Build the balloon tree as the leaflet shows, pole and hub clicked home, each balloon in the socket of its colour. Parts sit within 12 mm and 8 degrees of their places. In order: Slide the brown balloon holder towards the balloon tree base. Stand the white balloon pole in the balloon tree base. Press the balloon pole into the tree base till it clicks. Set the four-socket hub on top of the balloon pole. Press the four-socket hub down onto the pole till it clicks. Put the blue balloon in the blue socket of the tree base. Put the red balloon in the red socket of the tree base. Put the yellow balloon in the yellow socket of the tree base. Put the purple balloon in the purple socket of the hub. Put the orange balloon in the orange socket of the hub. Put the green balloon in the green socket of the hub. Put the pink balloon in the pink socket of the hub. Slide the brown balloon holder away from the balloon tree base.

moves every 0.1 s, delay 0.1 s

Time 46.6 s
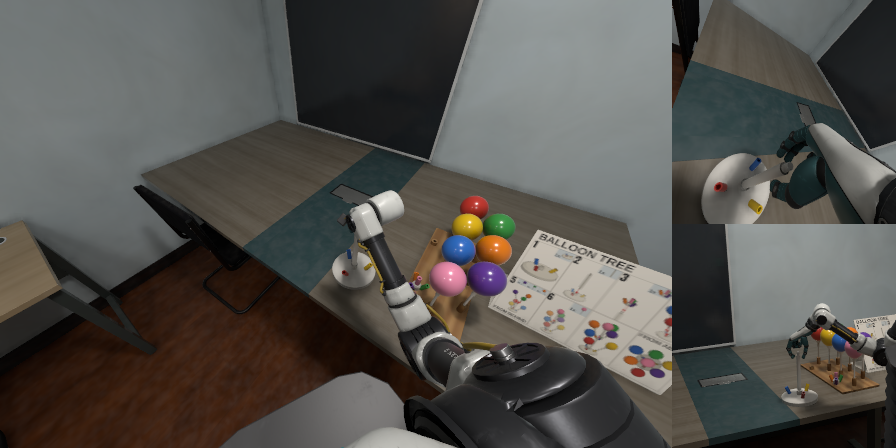C544 R517636379499600502468498595032t514524625i524570625m507571626r490540566l479539559e547628290

hold
Rt501511500i500490500m500489500
Rt501505499i500499500m500498499
Rt501513497i499495499m499494498r500500498l500501499
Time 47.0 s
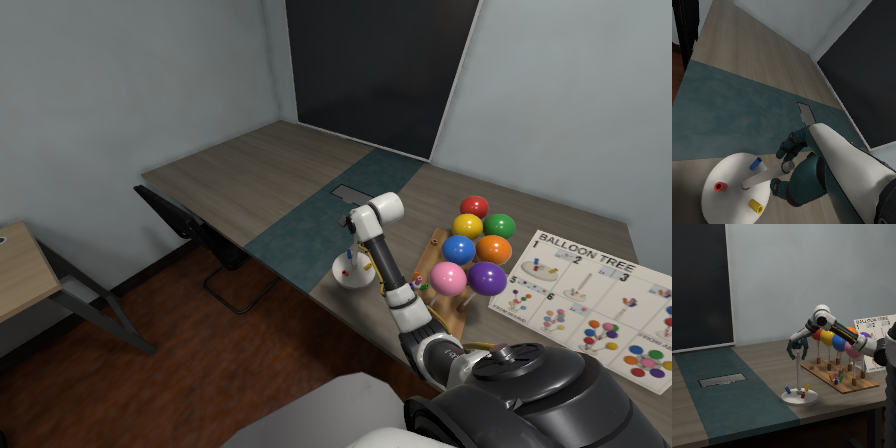C544 R517637379499600502468498595022t515529625i524566625m507565626r490540566l479539559e547628290

Rt500504500i500495500m500495500r500500501l500500501
Rt500498501i500496501m500496501r500500501l500500501
Rt500495501i500496501m500496501r500500501
Rt500506498i500498499m500498499
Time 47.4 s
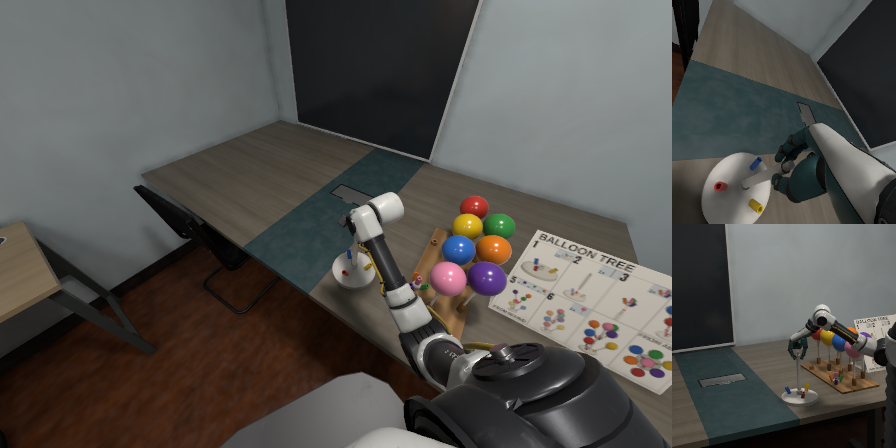C544 R517636379499600502468498595016t515531625i524562626m506561626r490540566l479539560e547628290

R499499499t501516495i499494497m500494497r500500497l501500498
Rt502525491i498490496m499490495l501500497
Rt502519493i499493497m499491495r500500497
Rt502517494m500491496r500500497l501500497
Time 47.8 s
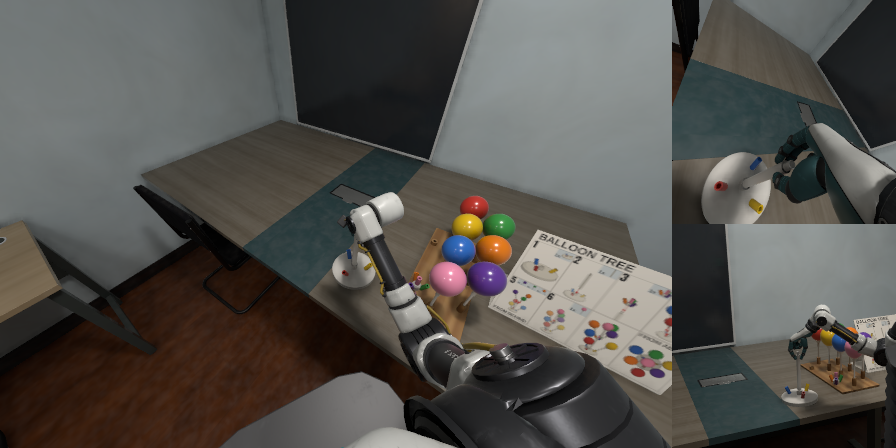C544 R517637379499600502468498595010t515535623i523559624m506560625r490540564l479539558e547628290

R499496500r500500497
R499495499r500500497l500500498
R499494499t502518494i498493498m499491496r500500497l500500498
R499493499t502521492i498492497m499489495l500501498
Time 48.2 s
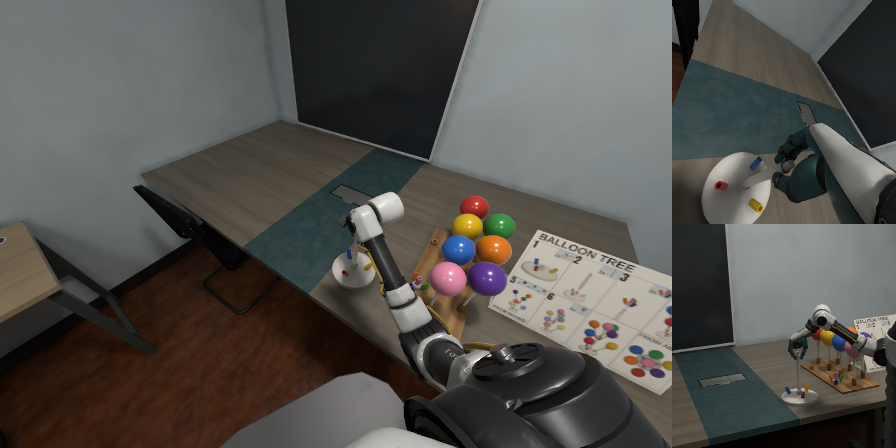C544 R517637379500600501468498595010t516534624i524559624m507560625r490540560l479539555e547628290

Rt502524490i498490496m499488494r500501497l500501498
Rt502524490i498489496m499487494l500501498
Rt502525490i498488496m499486494
Rr500501499l500501499
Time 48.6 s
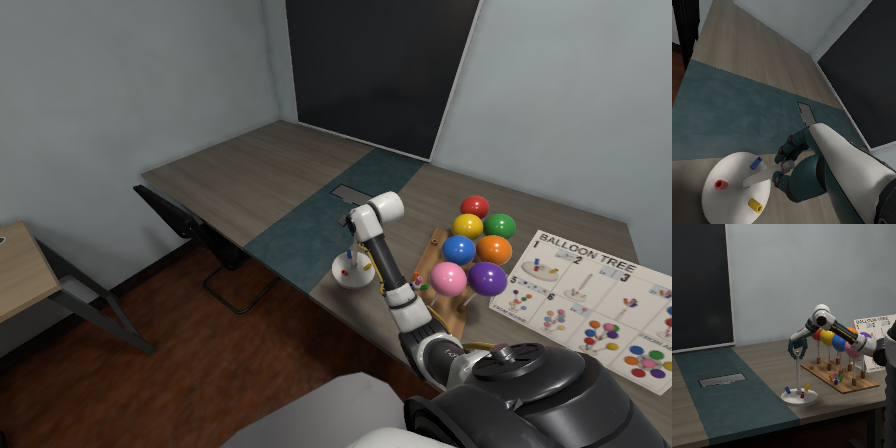C544 R517636379499600501468498595009t516535624i523559624m506560625r490541557l479540552e547628290

hold
Rt502521491i498490496m500488494r499501499l500501499
R499495499t501516495i499493498m500491496r499501499
R499498499t500513495i499494498m500492496r500502499
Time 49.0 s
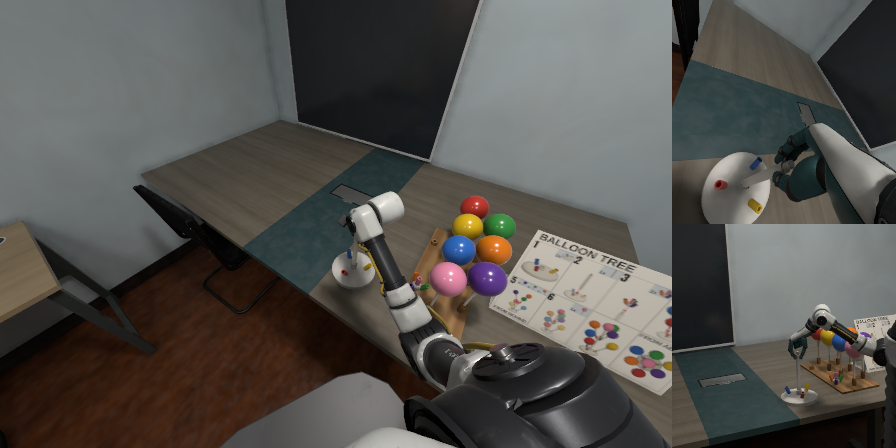C544 R517636379499600502468498595009t516535624i523559625m506560625r490542556l478541551e547628289

R499499499t500508498i499497499m500496498r500501500
Rt500501500i499500500m500499500r500499501
Rt500499500i500502500m500502500
Rt500497500i500504500m500504500r500499500
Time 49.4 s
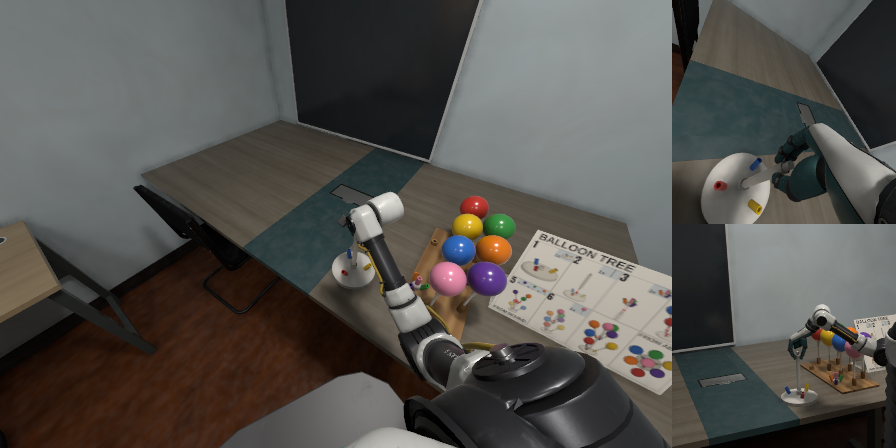C544 R517636379499600502468498595012t516533625i523560625m506561626r490542556l478541551e547628290

Rt500493499i500508499m500508499r500499502l500499501
Rt500493499i500507500l501498505
Rt500495500m500504500r500499506l500499504
Rl500499503
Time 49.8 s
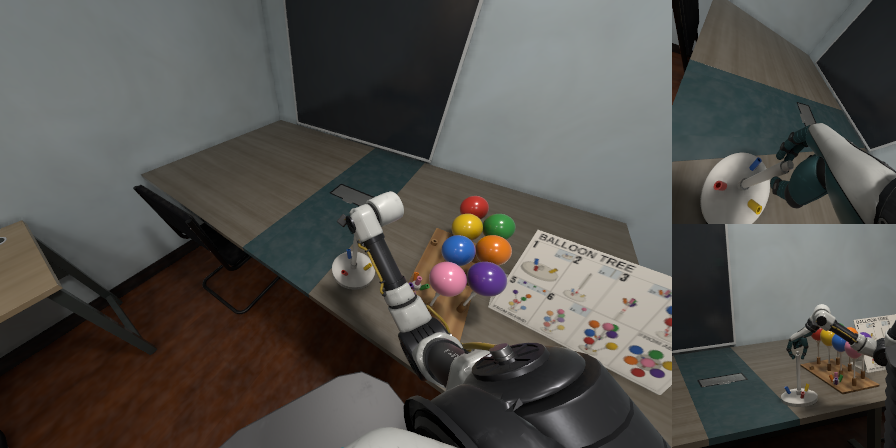C544 R517636379499600502468498595027t516526624i523567625m506568625r490540559l478540554e547628290

R499497498t500497500i500502500m500502500l501499504
R499491498r500500502l501499504
R499483499i500502500r500500502
R500476499r500500502
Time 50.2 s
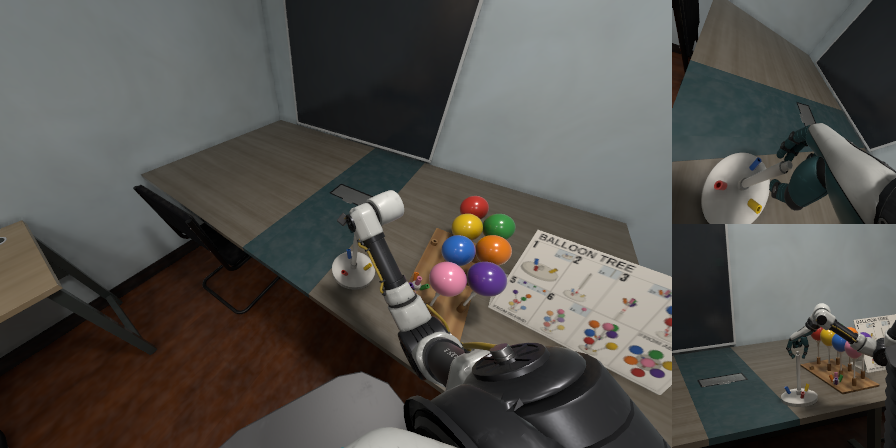C544 R517634379499600502468498595032t515523624i523569625m506570625r490540563l479539558e547627290

R503475500500501499500r500500502l500500501
R510482502499504498500
R520491505498508497500
R531499508497513496500
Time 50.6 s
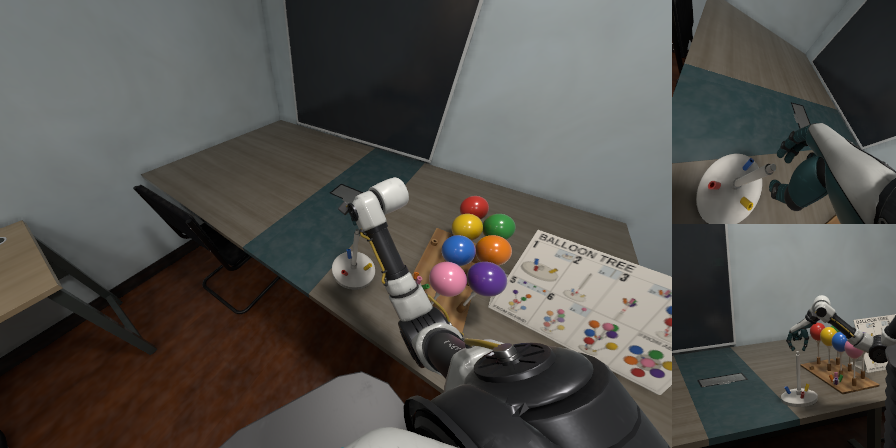C544 R520627380501600501471499596032t515523624i523570625m506570625r490540566l479539559e548625295

R538504509497516495500
R540508508497517494500
R538511506497518494500
R535512504496519494500
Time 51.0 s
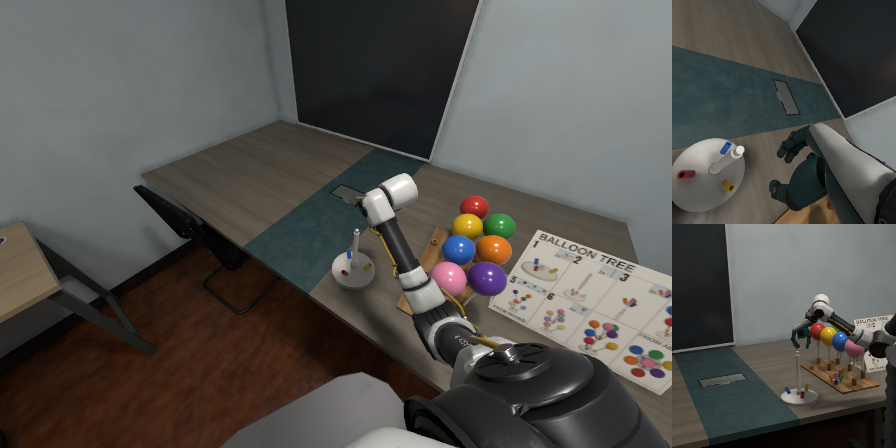C544 R535629384508600495494505600032t515523624i523570625m506570625r490540566l479539560e555622297

R531513501496519494500
R527514499496518494500
R525517496496518494500
R522518494496518495500
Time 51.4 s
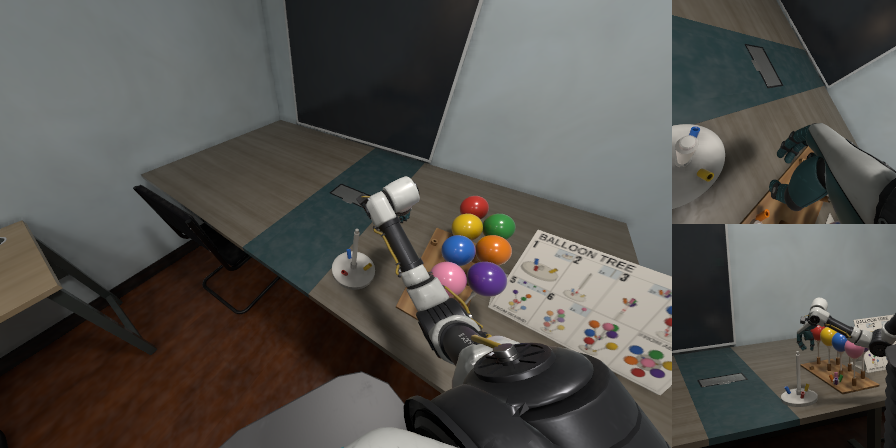C544 R549636384513598487521511597032t515523624i523570625m506570625r490540566l479539560e557621298

R521521492496519495500
R522522491496519495500
R522524491496518495500
R522525491495518496500
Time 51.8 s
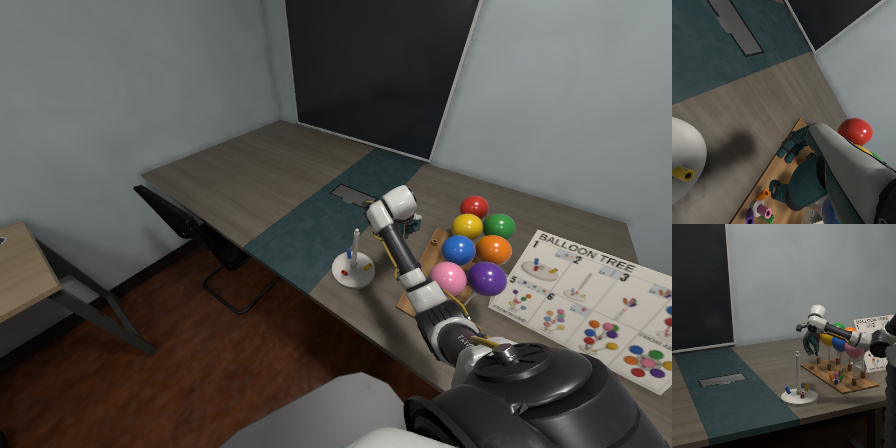C544 R558645381515596477547514587033t515523624i523570625m506570625r490540566l479539560e556622297

R522526490495518496500
R522525489495519496500
R520526488496518497500
R518525489496516497500
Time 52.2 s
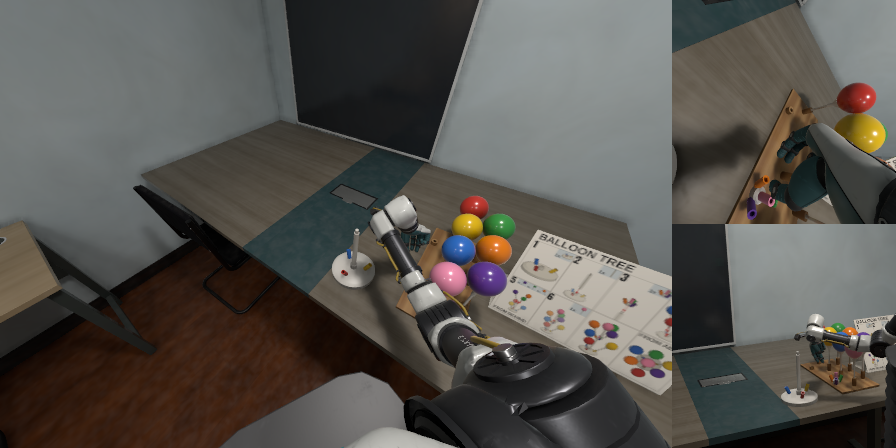C544 R567656377512593466569517571033t515523624i523570625m506570625r490540566l479539560e556622297

R514522489497513498500
R509519490498508499500
R505515491499504499500
R502510494
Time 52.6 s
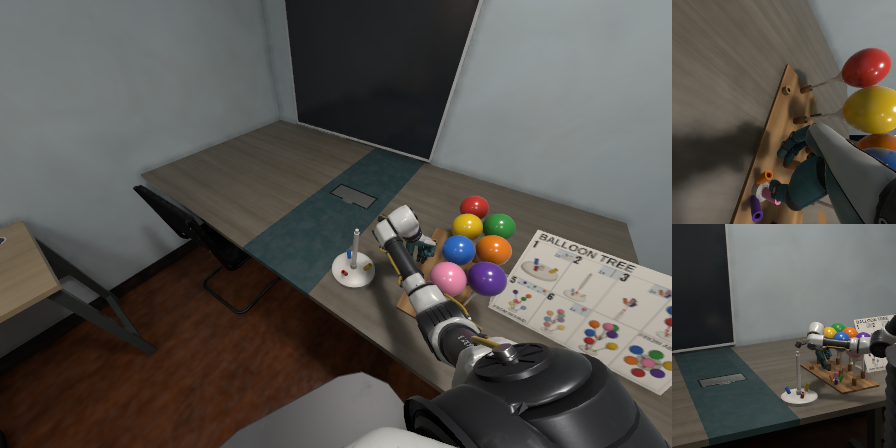C544 R573666373508592461579518558033t515523624i523570625m506570625r490540566l479539560e557622297

R500504496
hold
hold
hold
R499502497
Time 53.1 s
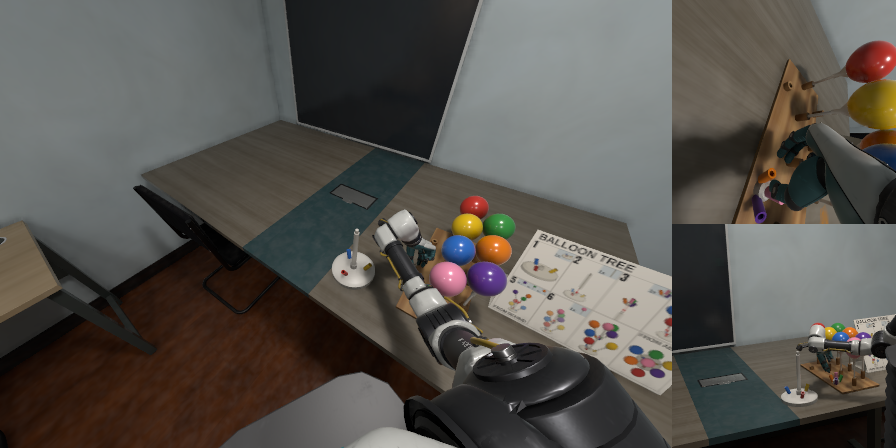C544 R573668372508592461580517558033t515523624i523570625m506570625r490540566l479539560e557622296

R499506495500501501500
R499510492
R500512492
R500511493
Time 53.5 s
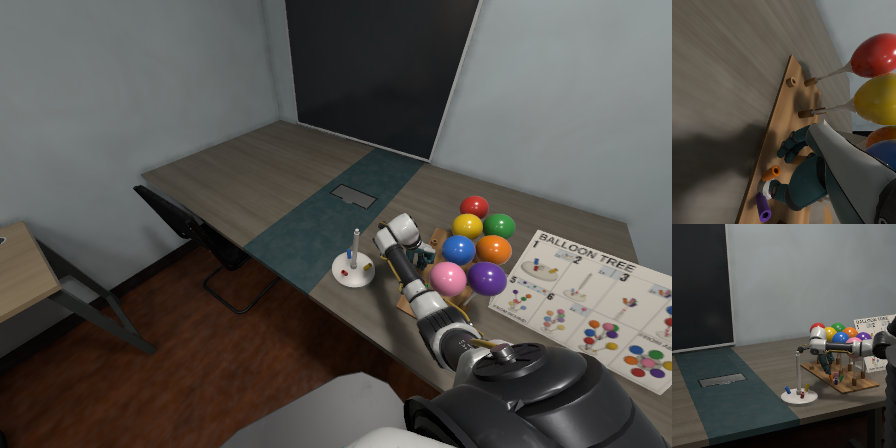C544 R573672370507592461580518557033t515523624i523570625m506570625r490540566l479539560e557623294

R501508495t500504500i500495500m500494500
R500504497t500510500i500489500m500488500
R500501498t500510500i500489500m500489500
Rt500509500i500496500m500495500
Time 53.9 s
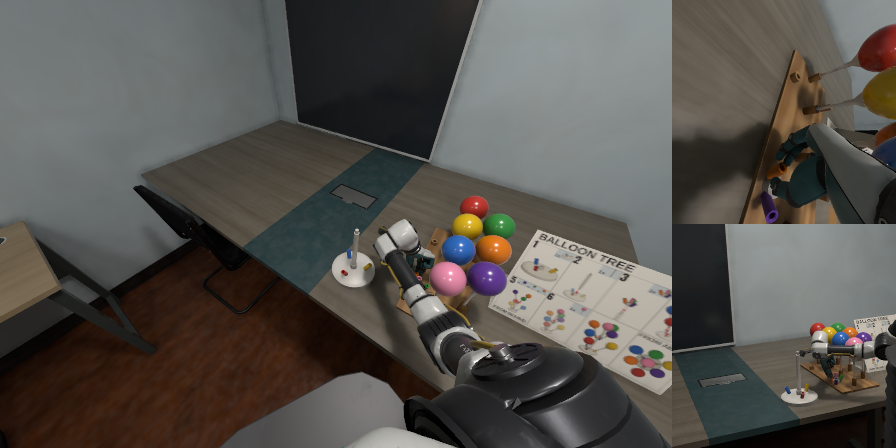C544 R573676368507592461580518557019t515529624i524563625m506562625r490540566l479539560e557624292

R500499499t500502500i500497500m500498500
R499500498t500503498i500497499m500496498
Rt502518492i498489496m499488494r500501498l500501498
Rt504532485i497484493m499483491r500500497l501500497
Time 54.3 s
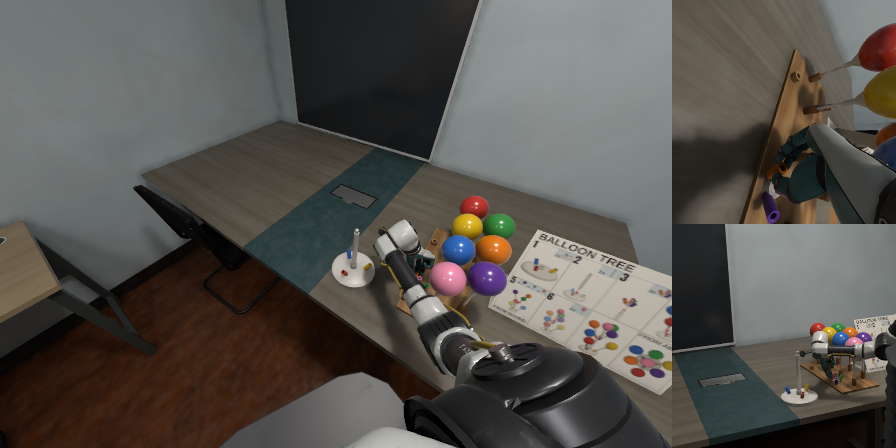C544 R573676368507592461580518557011t516533623i524558625m506558625r490540566l479539559e557624292

R500499499t504535482i497483492m499482490r500500497l501501497
Rt503528488i498486494m499486493r500500497l501501497
Rt502522491i498488495m499487494r500500497
R500497499m501489495r500500497l500500498
